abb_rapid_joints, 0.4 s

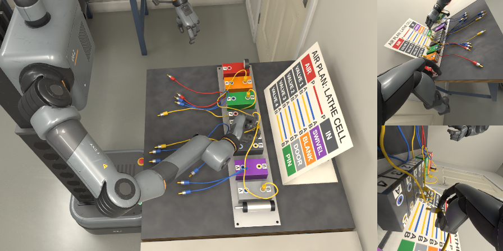R joints 42 56 -72 94 69 16 -68, 669 -112 123, 90 20 -40, -10 96 25, 1, tips 16 33 108, 25 56 110, 6 45 63, -14 43 56. L joints 29 104 -57 120 122 -29 -53, 440 355 124, 1 1 -100, -57 82 1, 39, tips 17 -8 116, 27 -84 117, 6 -44 75, -13 -40 66. Torso joints 723. Base. Camera 452 -737 1137, -2 54 -84, 100 -4 -5
T_ROB_R: MoveAbsJ [41.9,56.4,-72.5,94.5,69.1,15.7,-68.1], vmax, fine, tool0;
T_ROB_R: g_MoveTo 0.9;
T_ROB_R: Set_thumb [16.3,32.9,108.1];
T_ROB_R: Set_index [24.7,55.9,110.3];
T_ROB_R: Set_middle [5.6,44.8,63.0];
T_ROB_R: Set_ring [-13.6,43.3,56.1];
T_ROB_L: MoveAbsJ [29.1,104.1,-57.1,120.0,122.3,-28.8,-52.7], vmax, fine, tool0;
T_ROB_L: g_MoveTo 39.4;
T_ROB_L: Set_thumb [16.9,-8.2,115.7];
T_ROB_L: Set_index [27.2,-84.1,117.1];
T_ROB_L: Set_middle [5.6,-44.1,74.9];
T_ROB_L: Set_ring [-13.1,-40.4,66.3];
Set_torso [722.7];
Set_base [0.0,0.0,0.0];

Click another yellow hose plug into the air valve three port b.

T_ROB_R: MoveAbsJ [42.0,54.9,-73.9,92.2,67.9,17.2,-67.4], vmax, fine, tool0;
T_ROB_R: g_MoveTo 0.0;
T_ROB_R: Set_thumb [19.3,45.9,102.1];
T_ROB_R: Set_index [23.7,42.9,102.2];
T_ROB_R: Set_middle [5.6,44.7,62.9];
T_ROB_R: Set_ring [-13.6,43.2,56.2];
T_ROB_L: MoveAbsJ [29.1,104.0,-57.1,120.0,122.5,-28.9,-52.8], vmax, fine, tool0;
T_ROB_L: g_MoveTo 39.9;
T_ROB_L: Set_thumb [17.2,-7.8,115.7];
T_ROB_L: Set_index [27.4,-84.8,117.0];
T_ROB_L: Set_middle [5.6,-44.2,74.8];
T_ROB_L: Set_ring [-13.5,-40.4,66.4];
